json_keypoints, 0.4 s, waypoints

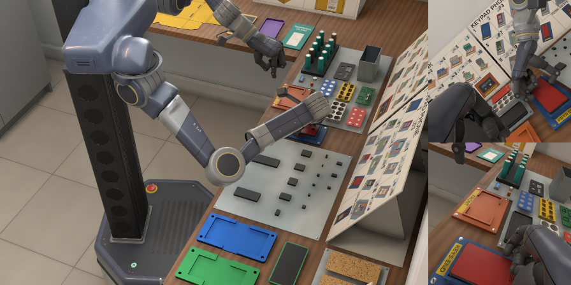R 488 -12 781, -32 11 -94, 36 93 -1, 30, tips 16 15 107, 16 78 108, 7 43 73, -10 40 63, -22 40 57. L 412 115 881, 28 -13 -95, -85 42 -31, 0, tips 21 -44 80, 18 -44 123, 6 -44 74, -10 -40 66, -22 -38 59. Base. Camera 439 -1351 1992, -11 72 -69, 99 10 -6
{"right": {"points": [526.3, -25.4, 894.0, 479.5, -35.7, 781.2, 497.4, 11.4, 780.7], "thumb": [15.7, 15.4, 107.1], "index": [16.5, 78.0, 107.7], "middle": [6.6, 43.4, 72.7], "ring": [-10.1, 39.9, 63.5], "little": [-21.6, 39.6, 57.1]}, "left": {"points": [378.9, 130.2, 995.3, 403.7, 118.9, 878.0, 420.7, 110.5, 884.2], "thumb": [21.0, -43.6, 80.4], "index": [17.9, -44.3, 123.2], "middle": [6.2, -43.5, 74.4], "ring": [-9.9, -40.1, 66.0], "little": [-22.4, -38.4, 59.4]}, "base": [0.0, 0.0, 0.000]}

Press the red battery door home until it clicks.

{"right": {"points": [525.5, -26.8, 907.8, 478.7, -37.1, 795.0, 496.6, 10.0, 794.5], "thumb": [15.0, 16.1, 107.8], "index": [15.5, 78.0, 107.7], "middle": [6.6, 43.5, 72.8], "ring": [-10.1, 39.9, 65.3], "little": [-21.4, 39.6, 58.3]}, "left": {"points": [377.7, 131.1, 994.8, 403.8, 119.1, 877.8, 420.8, 110.7, 884.2], "thumb": [21.3, -44.3, 80.5], "index": [17.7, -44.8, 123.6], "middle": [6.0, -43.4, 75.4], "ring": [-9.9, -40.1, 67.5]}}
